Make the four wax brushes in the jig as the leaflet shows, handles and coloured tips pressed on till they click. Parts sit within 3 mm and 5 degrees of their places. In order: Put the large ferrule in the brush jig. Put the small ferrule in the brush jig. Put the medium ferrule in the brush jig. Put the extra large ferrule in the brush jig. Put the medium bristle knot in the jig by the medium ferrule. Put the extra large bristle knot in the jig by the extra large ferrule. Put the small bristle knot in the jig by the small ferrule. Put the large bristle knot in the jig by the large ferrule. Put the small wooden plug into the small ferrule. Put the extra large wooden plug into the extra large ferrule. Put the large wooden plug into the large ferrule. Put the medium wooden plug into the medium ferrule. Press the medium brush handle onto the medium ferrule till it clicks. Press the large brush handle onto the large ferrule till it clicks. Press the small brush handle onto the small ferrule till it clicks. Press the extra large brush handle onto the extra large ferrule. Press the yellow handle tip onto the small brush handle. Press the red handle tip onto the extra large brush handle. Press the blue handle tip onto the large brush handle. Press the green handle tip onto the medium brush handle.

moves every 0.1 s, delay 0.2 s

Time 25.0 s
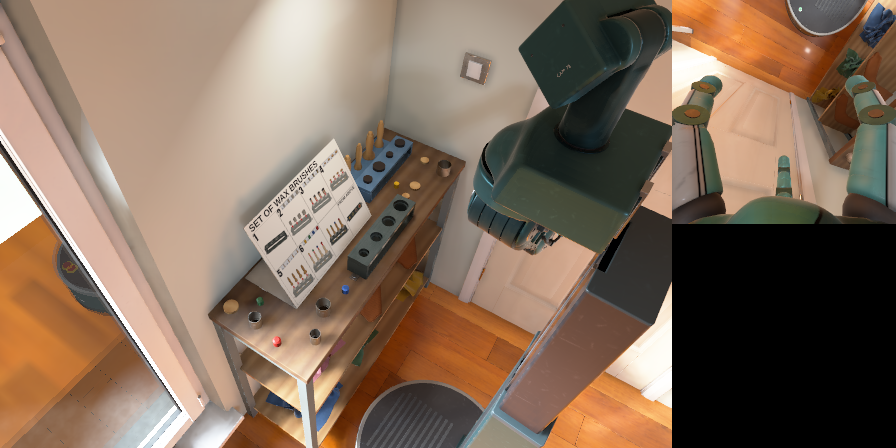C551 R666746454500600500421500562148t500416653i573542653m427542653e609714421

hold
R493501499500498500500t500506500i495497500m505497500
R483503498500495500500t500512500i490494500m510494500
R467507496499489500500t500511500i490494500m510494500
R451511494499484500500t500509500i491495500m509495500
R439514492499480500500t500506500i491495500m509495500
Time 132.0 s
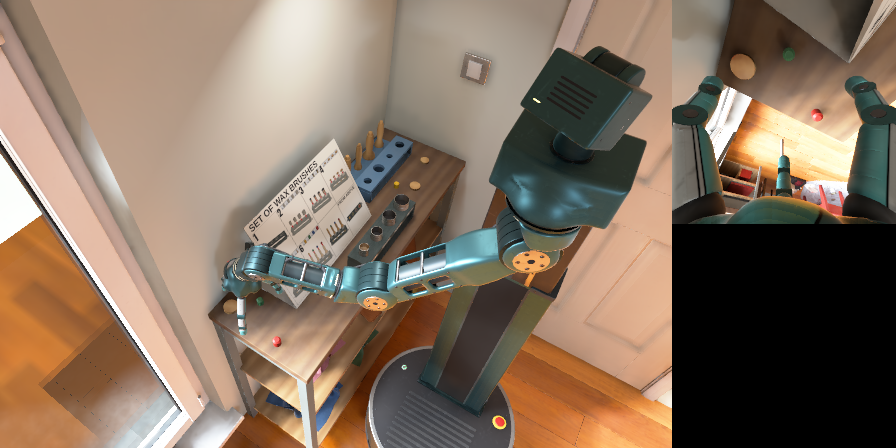C551 R444783416500600500583500445148t500416653i573542652m427542652e524733396

hold
hold
R500508500
R500517500
R500528500t500500501
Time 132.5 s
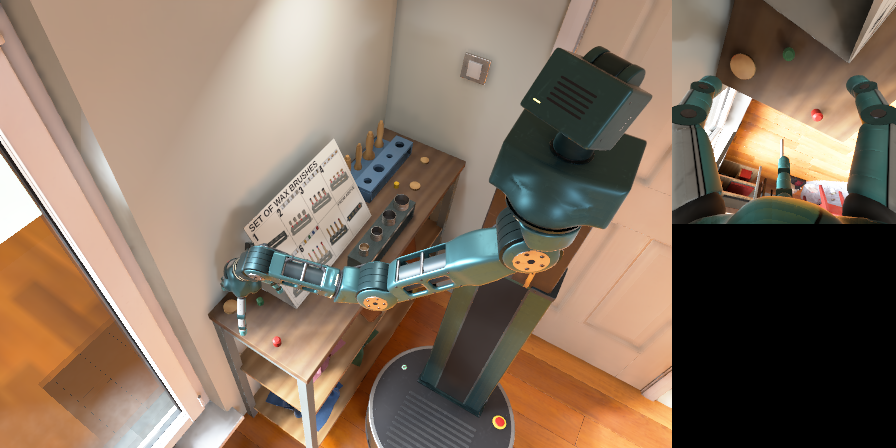C551 R444783416500600500583500445148t500416652i573542652m427542652e524733396

R500534500
R500535500
R500530500
R500522500
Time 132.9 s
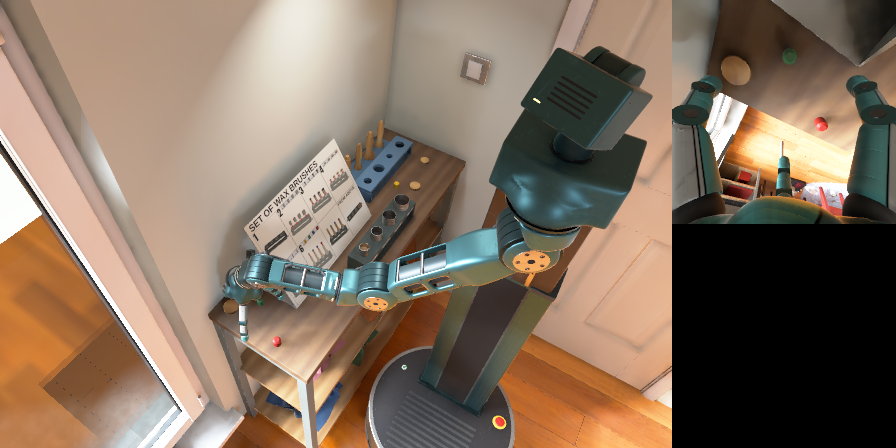C551 R444795416500600500583500445148t500416653i573542652m427542652e524733396

R500516500
R500508500
R500503500
R500501500501501500500
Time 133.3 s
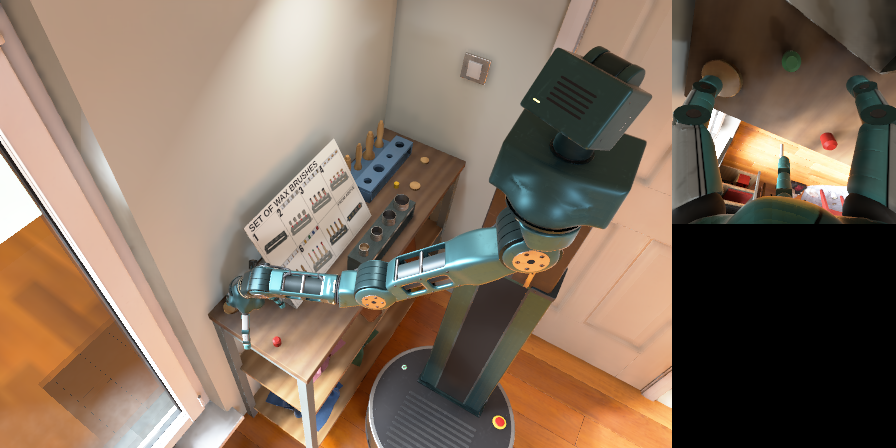C551 R444804416500600500583500445148t500416653i573542652m427542652e523732396

R500500500
R500499500500500500500
hold
hold
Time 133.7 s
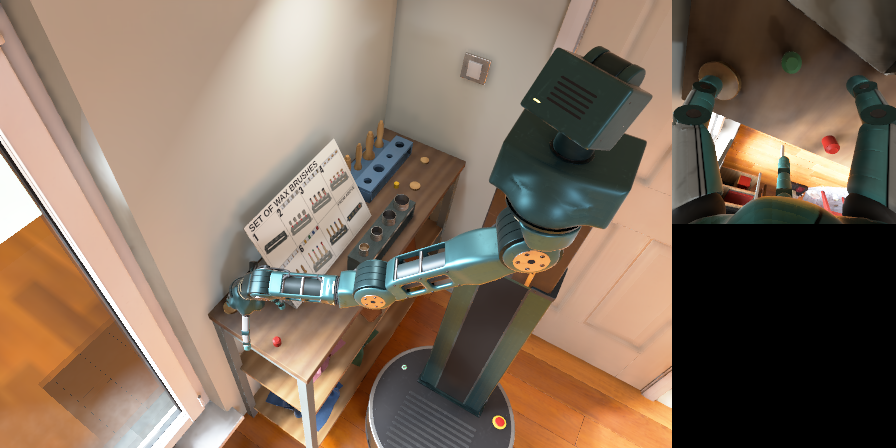C551 R444804416500600500583500444148t500416653i573542652m427542652e522731396

R500503500
R501505499
R502504496
R504502493
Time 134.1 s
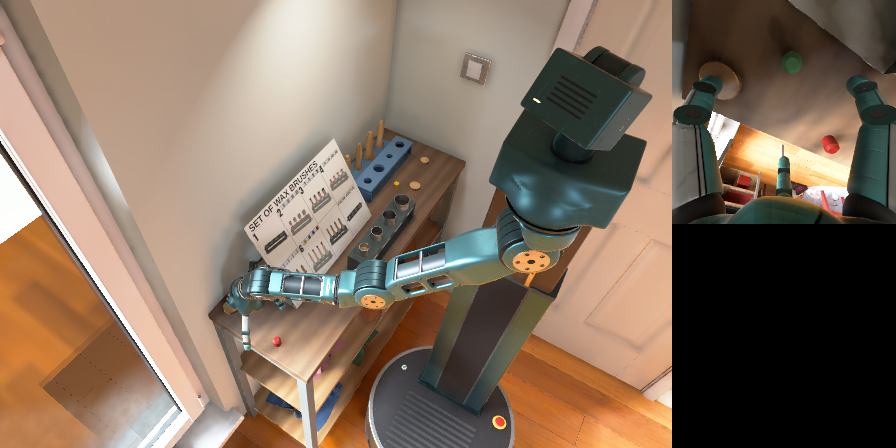C551 R444804416500600500583500444148t500416653i573542652m427542652e522731396

R505501491
R505501490t500501500
R505501490
R504501491
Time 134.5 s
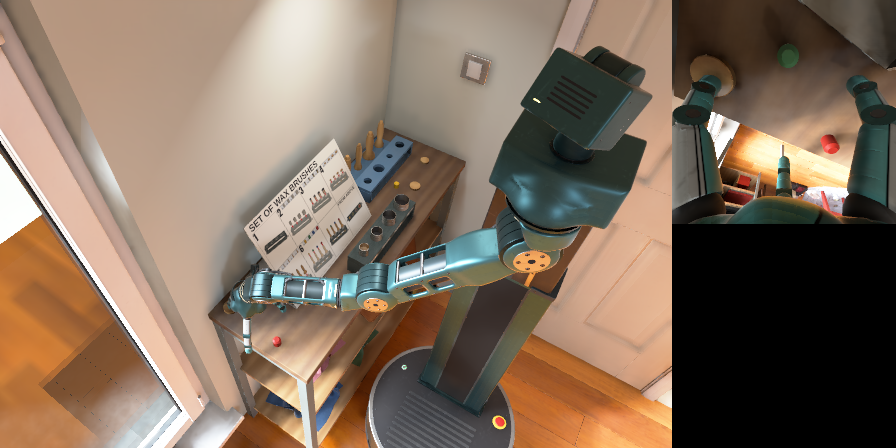C551 R445805413500600500583500444148t500415652i573542652m427542652e525734394

R504501492
R504498492
R503489494
R501478498
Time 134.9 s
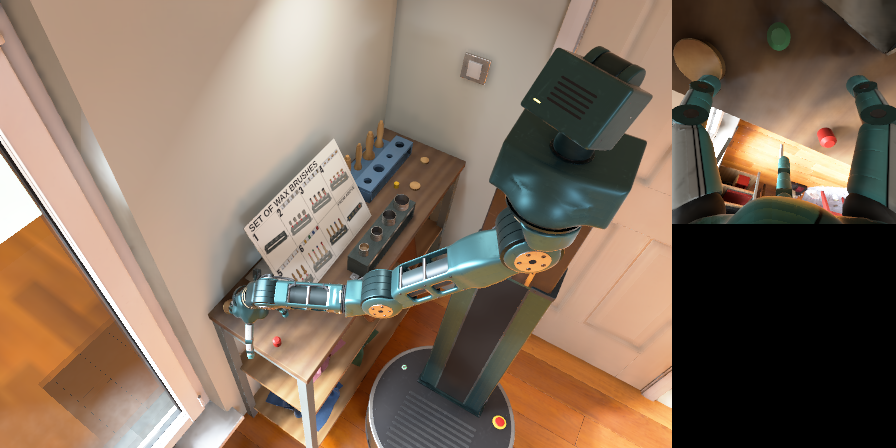C551 R447805409500600500583501444148t500415652i573542652m427542652e527737392

R500465500
R500457500
R500460500
R500470500
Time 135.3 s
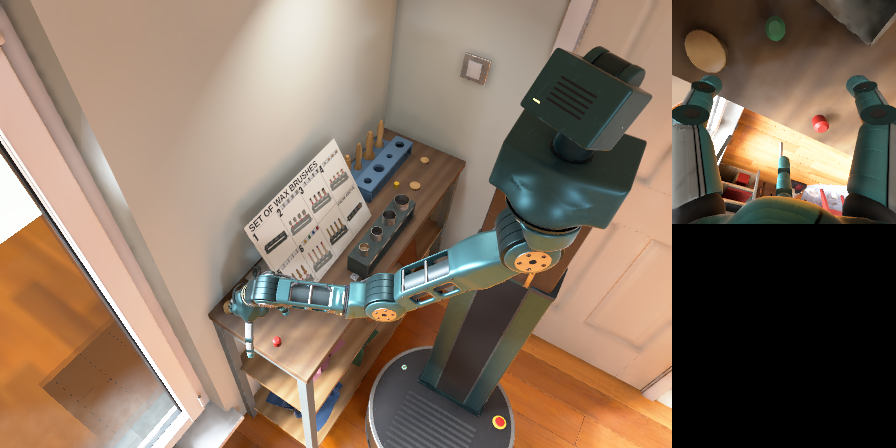C551 R448795408500600500583501444148t500416652i573542652m427542652e528738392

R500483500
hold
hold
hold
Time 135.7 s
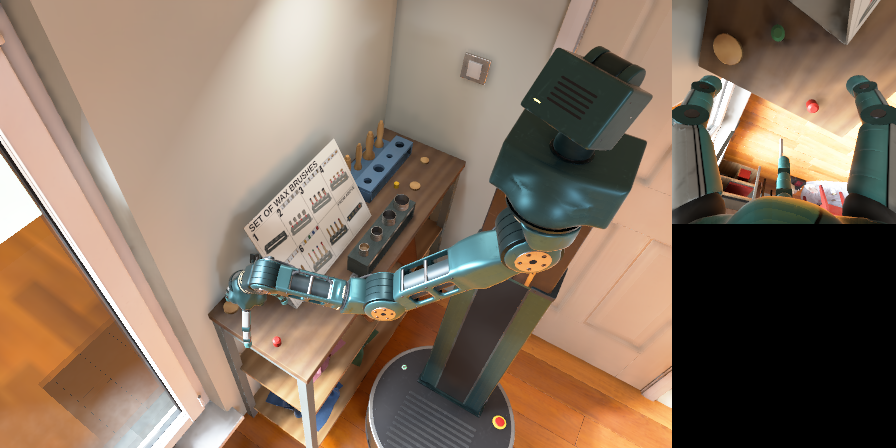C551 R448784408499600500583500444148t500416652i573542652m427542652e527737392

R496497508
R492494516
R491495519
R492499516
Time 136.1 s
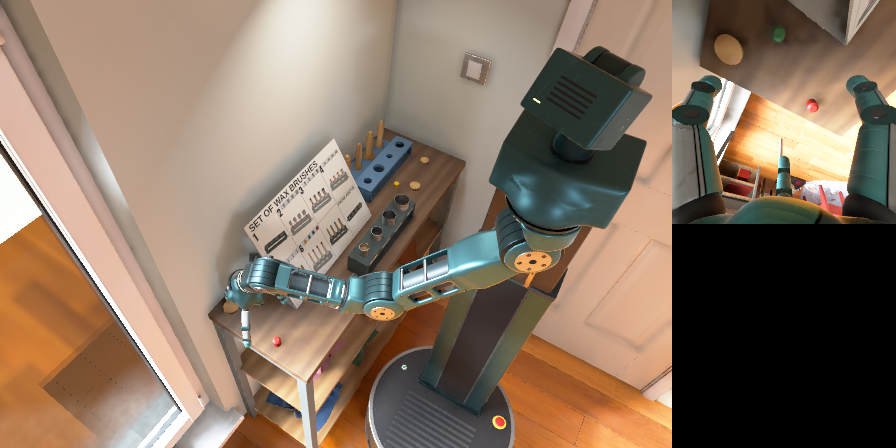C551 R447784410500600500583500444148t500416652i573542652m427542652e526735394

R496501509
hold
hold
hold
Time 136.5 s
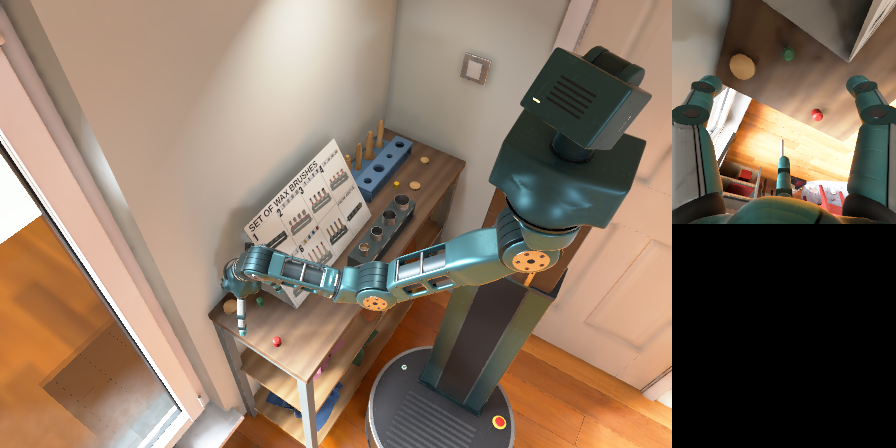C551 R444783416500600500583500444148t500416652i573542652m427542652e524733396

R500507500
R500516500
R500528500
R500535500
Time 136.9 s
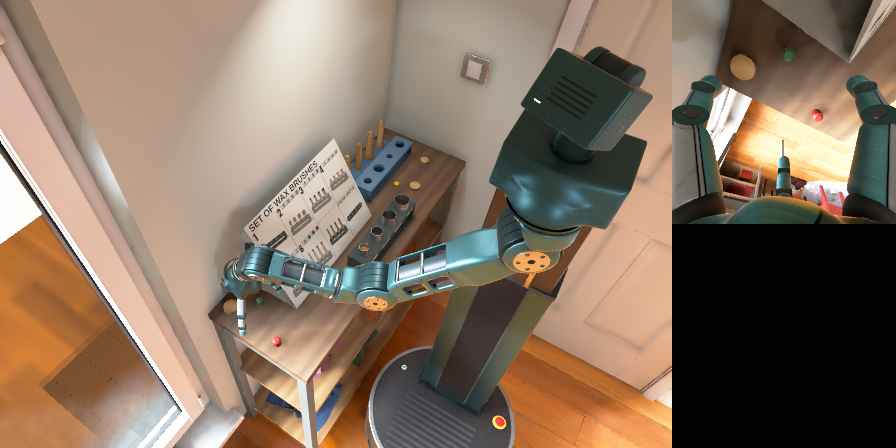C551 R444785416500600500583500444148t500416652i573542652m427542652e524733396

R501535499
R501530500
R500522500
R499516500
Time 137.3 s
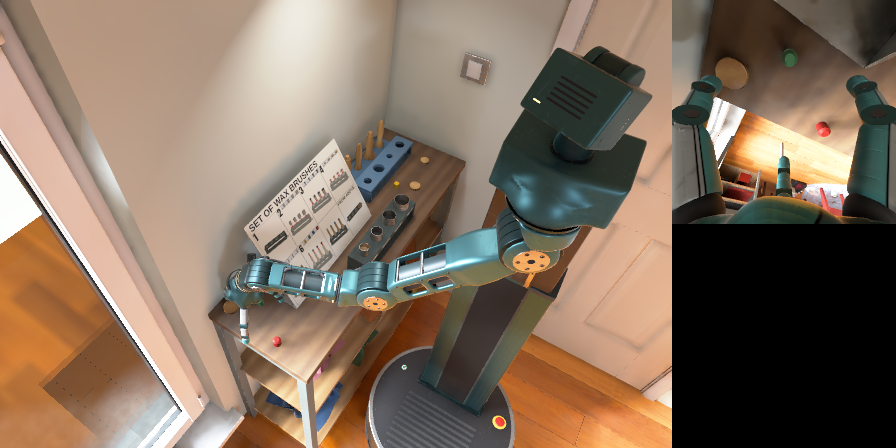C551 R444797416500600500583500444148t500416652i573542652m427542652e524733396

R499508500
R500503500
hold
hold
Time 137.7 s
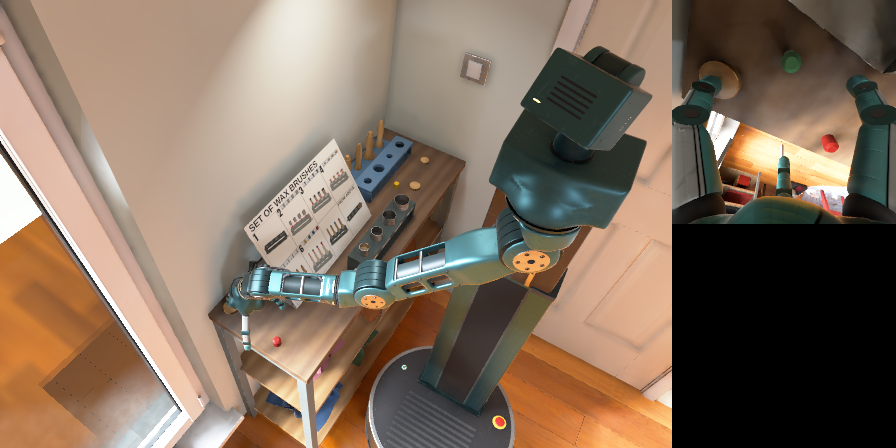C551 R444804416500600500583500444148t500416652i573542652m427542652e522732396

hold
R500503500
R501506499
R502505496
